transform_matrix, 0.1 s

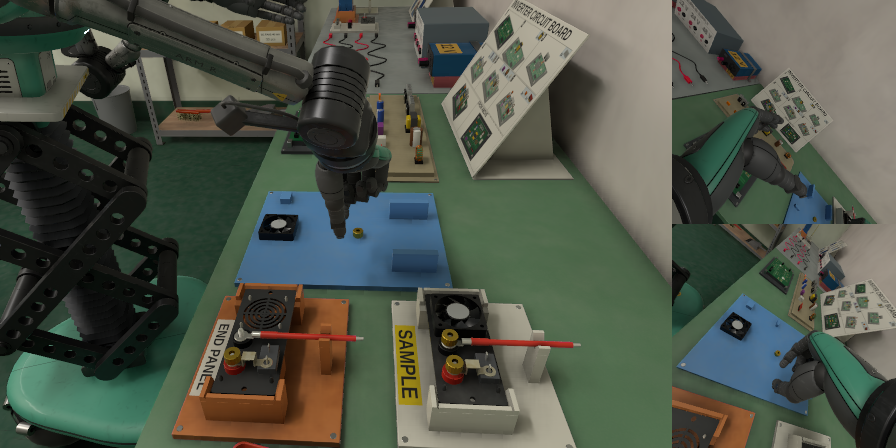R 431 -462 84, 2 4 -100, 43 90 4, 10, tips 15 29 125, 15 65 126, 6 44 74, -10 40 66, -22 39 59. L 448 10 267, 41 -88 -21, -88 -45 13, 96, tips 15 12 123, 21 -106 124, 4 -106 125, -13 -107 122, -28 -104 102. Camera 301 -926 399, 21 80 -56, 96 -27 -3
right matrix: -0.904 0.427 0.018 0.431 0.428 0.903 0.041 -0.462 0.001 0.045 -0.999 0.084; gripper: 0.010; thumb: 0.015 0.029 0.125; index: 0.015 0.065 0.126; middle: 0.006 0.044 0.074; ring: -0.010 0.040 0.066; little: -0.022 0.039 0.059
left matrix: 0.215 -0.884 0.415 0.448 -0.133 -0.447 -0.885 0.010 0.968 0.135 -0.214 0.267; gripper: 0.096; thumb: 0.015 0.012 0.123; index: 0.021 -0.106 0.124; middle: 0.004 -0.106 0.125; ring: -0.013 -0.107 0.122; little: -0.028 -0.104 0.102

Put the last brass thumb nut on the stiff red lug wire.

right matrix: -0.908 0.420 0.012 0.461 0.420 0.908 0.005 -0.420 -0.009 0.010 -1.000 0.072; gripper: 0.011; index: 0.015 0.064 0.126; little: -0.021 0.040 0.059
left matrix: 0.214 -0.885 0.414 0.448 -0.134 -0.446 -0.885 0.010 0.968 0.134 -0.214 0.268
